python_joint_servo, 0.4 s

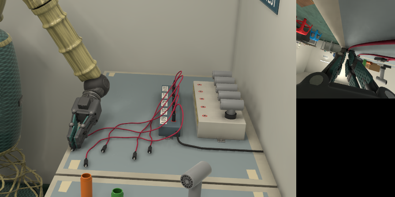R joints 160 14 -1 133 -78 -83 -25, 483 -488 30, -21 -89 -41, 97 -24 0, 10. Torso joints 317. Camera 644 -1654 627, 4 93 -37, 100 -3 3
arm.servo_j([2.797, 0.248, -0.018, 2.315, -1.369, -1.449, -0.438])
arm.gripper.move(0.010)
torso.move(0.317)

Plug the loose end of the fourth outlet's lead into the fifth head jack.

arm.servo_j([2.884, 0.276, 0.002, 2.260, -1.260, -1.458, -0.465])
arm.gripper.move(0.000)
